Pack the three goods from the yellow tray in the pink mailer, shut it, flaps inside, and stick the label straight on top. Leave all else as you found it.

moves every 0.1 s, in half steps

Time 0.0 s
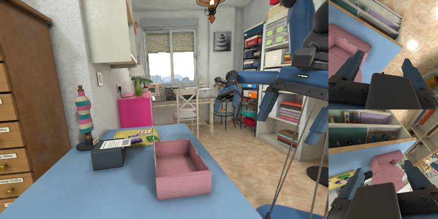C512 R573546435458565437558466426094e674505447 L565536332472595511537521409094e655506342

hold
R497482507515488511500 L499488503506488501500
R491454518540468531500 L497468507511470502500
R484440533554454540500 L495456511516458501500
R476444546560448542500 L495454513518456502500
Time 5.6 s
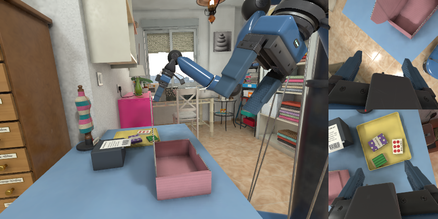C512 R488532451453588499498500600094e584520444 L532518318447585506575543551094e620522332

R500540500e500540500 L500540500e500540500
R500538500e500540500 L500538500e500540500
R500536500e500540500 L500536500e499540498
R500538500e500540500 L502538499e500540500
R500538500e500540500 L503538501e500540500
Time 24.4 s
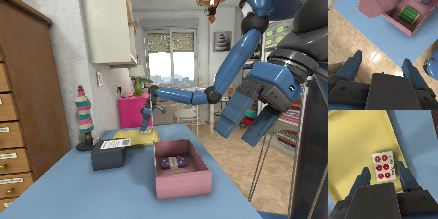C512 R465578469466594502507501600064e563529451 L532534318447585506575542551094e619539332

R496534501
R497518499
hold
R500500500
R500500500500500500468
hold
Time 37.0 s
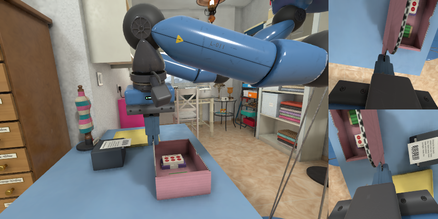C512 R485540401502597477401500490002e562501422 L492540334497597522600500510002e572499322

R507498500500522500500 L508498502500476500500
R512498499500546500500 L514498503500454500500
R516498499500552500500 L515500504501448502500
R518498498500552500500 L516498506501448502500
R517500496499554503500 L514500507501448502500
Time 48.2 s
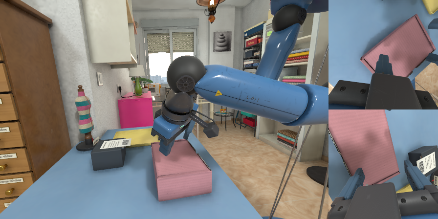C512 R502553384455585473412452496094e601533420 L499554350478589541567483572000e590520324

R420486571483478531500 L549476493481540511500
R419496570484480533460 L529484497487524506500
R414506566485482535472 L510496500
R412510563486482533500
R415510556488484532500
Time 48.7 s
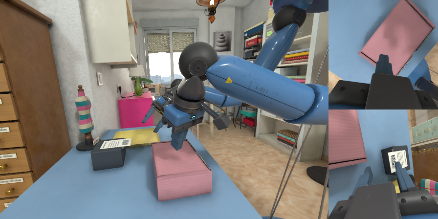C512 R482553401441565453430429490054e593530430 L506551349481591536580493560000e593522325

R447506536492492520500 L500500500
hold
R502498499
hold
hold
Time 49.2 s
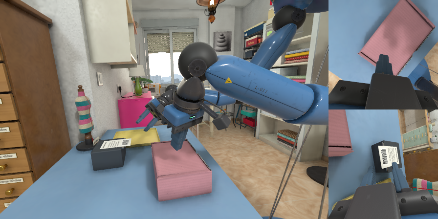C512 R473554407437556446439421490040e589527433 L506551349481591536580493560000e593522325

hold
hold
hold
R489514483499500513500
R479530466497500524500
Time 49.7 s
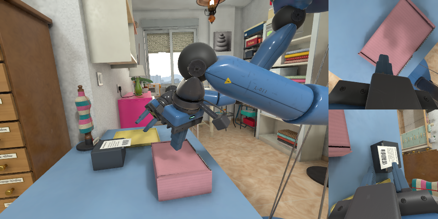C512 R471555406434553446442419490040e589527432 L506551349481591536580493560000e593522325

R477540460496500527500
R475538464495500525500
R471528476497502517500
R468516485500502510500
R469508490
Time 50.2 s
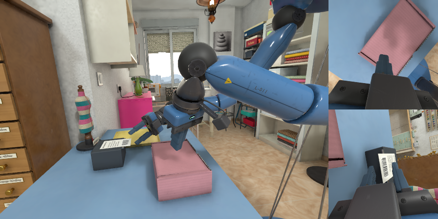C512 R463563398426539445458409493040e586525430 L506551349481591536580493560000e593522325

R472506495
R483504497
hold
hold
R500498500500500500460
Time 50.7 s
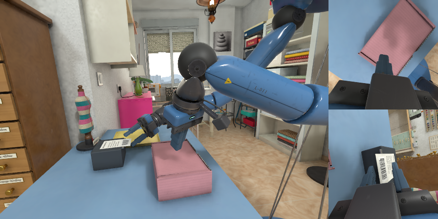C512 R459565397426538445458409493040e581521429 L506551349481591536580493560000e593522325

R500498500
hold
hold
hold
hold
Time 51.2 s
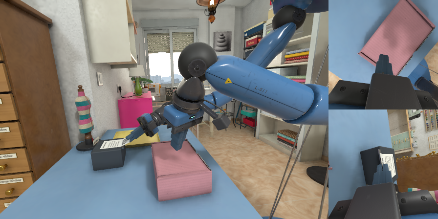C512 R459563397425538445459409493000e580521429 L506551349481591536580493560000e593522325

hold
hold
hold
hold
R507488500
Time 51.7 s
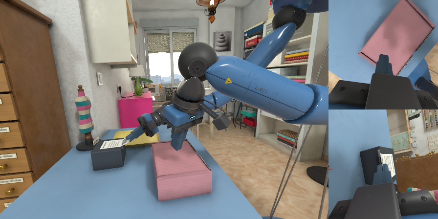C512 R459563397425537445459409494000e581521429 L506551349481591536580493560000e593522325

R510466500
R511438502
R513420501
R523418494
R536430482
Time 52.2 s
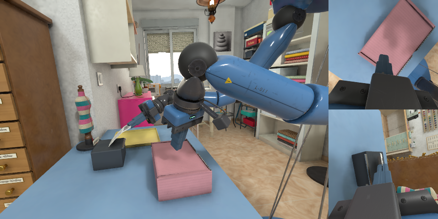C512 R463547397425539446458409493000e587526429 L506551349481591536580493560000e593522325

R564450466
R590472451498500501500
R601488443498502501500
R603498442
R600508444
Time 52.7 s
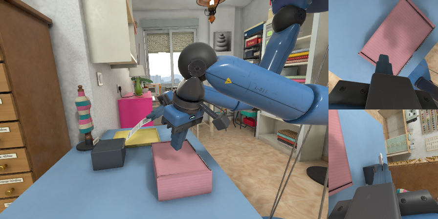C512 R487540384425538447458409493000e608536426 L506551349481591536580493560000e593522325

R595516447500500500500
R589522449500502500500
R582522454
R565520463
R545518474
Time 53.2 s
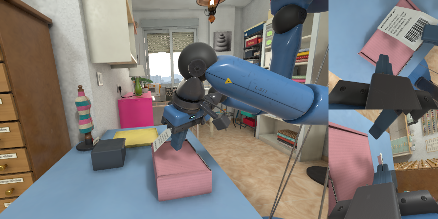C512 R510545371424538448458409494000e628540427 L506551349481591536580493560000e593522325

R524512486
hold
hold
hold
hold
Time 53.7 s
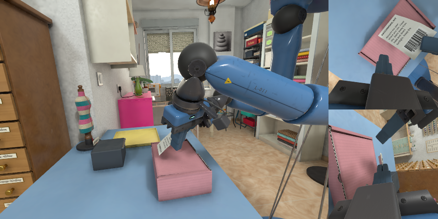C512 R513547370424538447458409494000e631541427 L506551349481591536580493560000e593522325

hold
R500512500 L490506517
R500526500500498500500 L480514535
R504532502 L478516542
R509530503 L478516539
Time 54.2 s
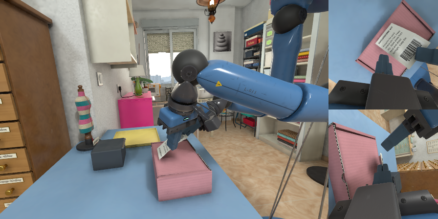C512 R513551370425538447458409494000e632541428 L502554355481591536580493560000e590520327

R514528503 L480516538
R516528501 L483518538
R516528501 L484522537
R511528502 L483524536
R508530502 L486526536
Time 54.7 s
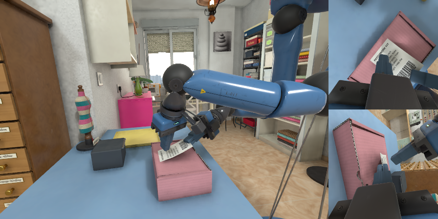C512 R516558370425538447458409494000e636541429 L498559365481591536580493560000e586516332

R508530502500500500514 L488526532501498502500
L492528520
L497524507
R500498500 L500514500
R503500501
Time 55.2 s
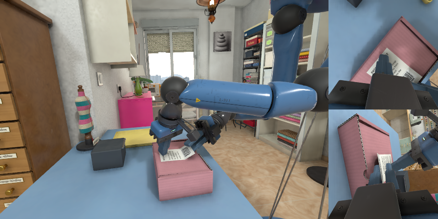C512 R517563370425538447458409494014e637541430 L495566370481591536579493561000e585515334

R518496502
R538492506
R556496508
R564508509500500500486
R545536506
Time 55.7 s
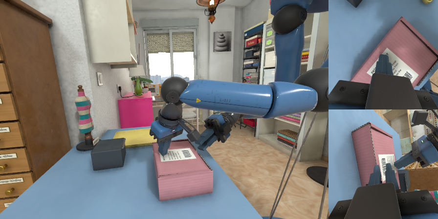C512 R529563372424538447458409494014e647540434 L495566370480591536579493561000e585515334

R516560501
R489552498
R476528497
R483512500
R496504501
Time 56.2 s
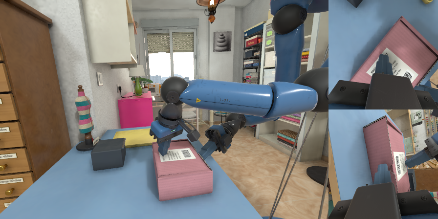C512 R528573372424538447459409494000e646540433 L495566370480591536579493561000e585515334

hold
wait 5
R499500498
hold
hold
L511502502
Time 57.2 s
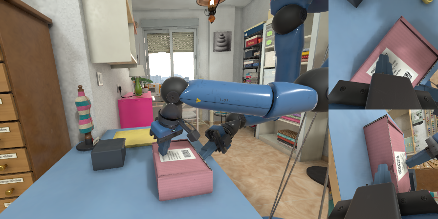C512 R528574372424538447458409494000e646540433 L495566370480591536579493561000e585515334

L529504504
L542506505
L547508509
L547508509
R497500499 L548510511
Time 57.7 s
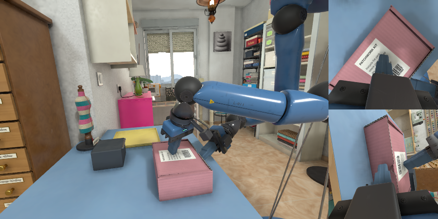C512 R528574372425538447458409494000e646540433 L505566372479591536579494561000e594522334

L548510511
L550512509
L550512509
L552512508
L542512508
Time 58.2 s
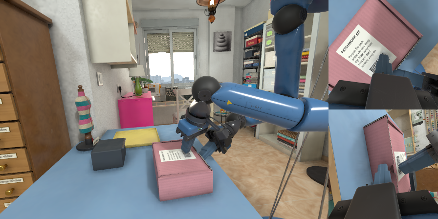C512 R528574372424538447458409494000e646540433 L515566373479591536579495561000e605529333

L523512506
hold
hold
hold
R518486516499502496500 L509486492499500496500
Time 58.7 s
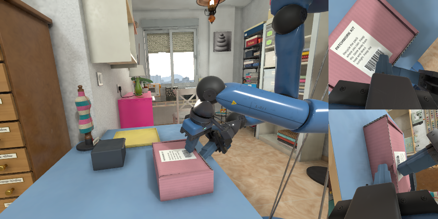C512 R529573372425539447458409494000e646540433 L519566374480591536579494561000e606530333

R539470532499506491500 L510464479498498497540
R543456541498516479500 L510452462498492501540
R533444548498526465540 L520458448495486503540
R524438554498534458540 L527464436492480503540
R518438558499540452540 L527464426491476504540
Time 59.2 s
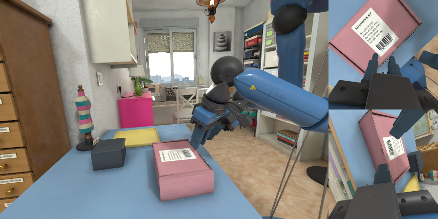C512 R538559385428559462434425507000e654539436 L524555360474592529571498570032e611532330

R511442563498542451540 L528466420492476506535
R503448565498542451540 L529466418492474506500
R500454563499540450539 L530466419489474505500
R497456563499540450500 L530464419489476505500
R497468548498530462500 L522474439492482503500
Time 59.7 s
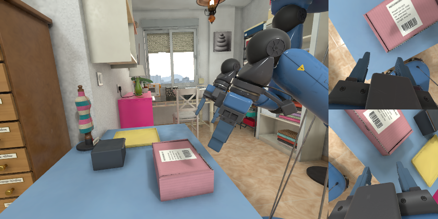C512 R538546402451586484416460538060e633541429 L532546338464592514553508584060e619536325

R497486521 L509490474496490501500
R501498504501502494500 L502498496
hold
hold
hold
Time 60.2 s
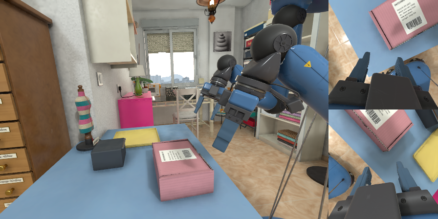C512 R539545404455588485416464540060e628540427 L533545337463592511551510586060e620536325

hold
hold
hold
hold
hold
hold
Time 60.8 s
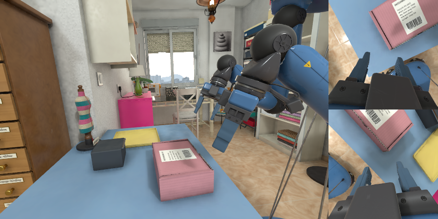C512 R539545404455588485416464539060e628540427 L533545337463592511551510586060e620536325

hold
hold
hold
hold
hold
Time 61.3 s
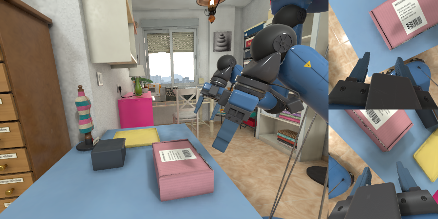C512 R539545404455588485416464539060e628540427 L533545337463592511551510586060e620536325

done
